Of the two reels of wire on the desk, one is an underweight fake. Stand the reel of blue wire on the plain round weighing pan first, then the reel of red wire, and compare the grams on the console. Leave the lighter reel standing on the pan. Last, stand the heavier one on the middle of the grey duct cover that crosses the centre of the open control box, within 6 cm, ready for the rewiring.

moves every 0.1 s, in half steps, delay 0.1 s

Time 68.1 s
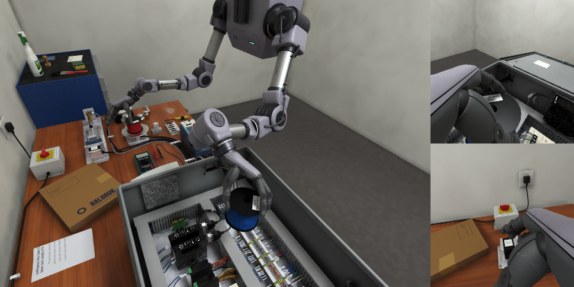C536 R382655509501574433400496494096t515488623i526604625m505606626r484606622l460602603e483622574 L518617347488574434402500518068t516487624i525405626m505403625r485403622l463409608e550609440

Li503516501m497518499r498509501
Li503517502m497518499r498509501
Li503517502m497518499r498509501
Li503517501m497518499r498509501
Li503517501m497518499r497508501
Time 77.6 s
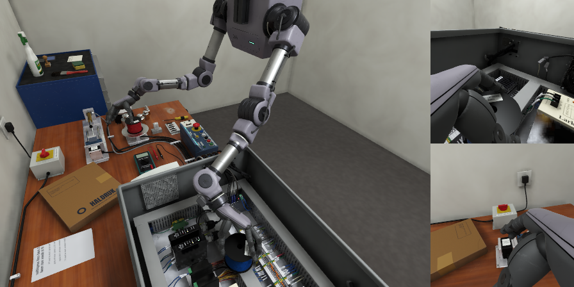C536 R382656511501574433400496494096t515488623i526604625m505606626r484606622l460602603e483622574 L516664344496575434402511518078t515492624i525401626m505397625r484397622l462406607e535605443

Lt500520498l498493496
Lt500512499i500497499
hold
Lt500499500l500499500
hold
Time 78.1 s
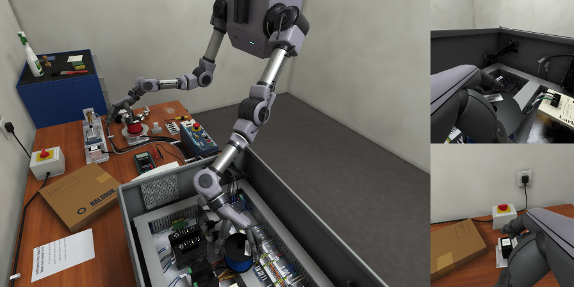C536 R382655511501574433400496494096t515488623i526604625m505606626r484606622l460602603e483622574 L516664344496575434402511518096t515513623i526395625m505394625r484394622l460398603e535605443

L499492506
L499482516498500500500
L501464531
L502446545
L503428551
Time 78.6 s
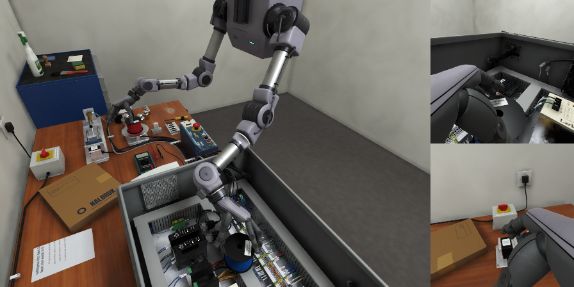C536 R382655511501574433400496494096t515488623i526604625m505606626r484606622l460602603e483622574 L516659349496574433402511518096t515512623i526394624m505394625r484394622l460398603e540609446

L505418554
L503412553500500500500
L503412553
L503416551
L504418547
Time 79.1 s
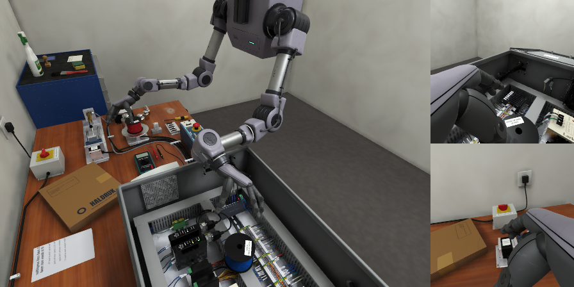C536 R382655511501574433400496494096t515488623i526604625m505606626r484606622l460602603e483622574 L517638363496575433402511518096t515512623i526394624m505394625r484394621l460398603e551618454

L501432539
L501450527
L501472516
L501488506
hold
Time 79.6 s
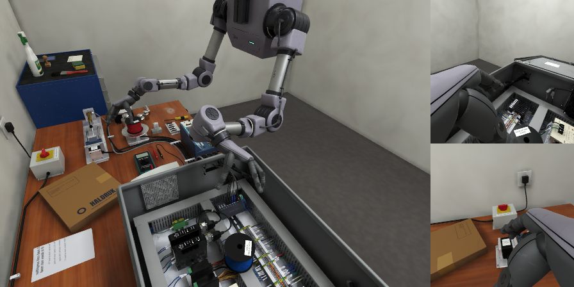C536 R382655511501574433400496494096t515488623i526604625m505606626r484606622l460602603e483622574 L518624371496575433402511518096t515512623i526394624m505394625r484394621l460398603e552619457

hold
hold
hold
hold
hold
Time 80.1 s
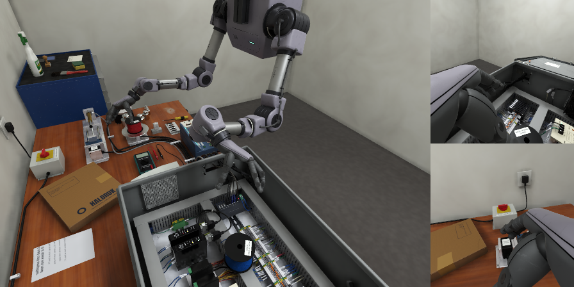C536 R382656511501574433400496494096t515488623i526604625m505606626r484606622l460602603e483622574 L518624371496574433402511518096t515512623i526394624m505394625r484394621l460398603e552619457

hold
hold
hold
hold
hold
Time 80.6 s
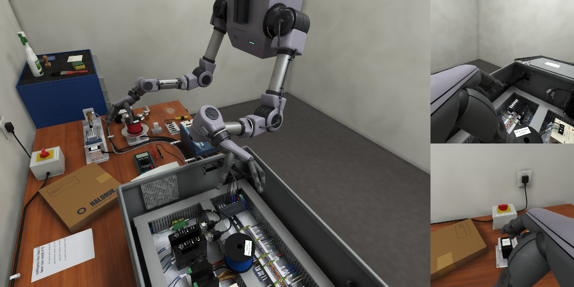C536 R382656511501574433400496494096t515488623i526604625m505606626r484606622l460602603e483622574 L518624370496574433402511518096t515512623i526394624m505394625r484394621l460398603e552619457

hold
hold
hold
hold
hold
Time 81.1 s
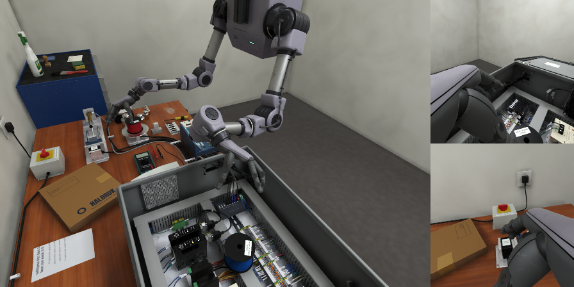C536 R382655511501574433400496494096t515488623i526604625m505606626r484606622l460602603e483622574 L518624370496574433402511518096t515512623i526394624m505394625r484394621l460398603e552619457

hold
hold
hold
hold
hold
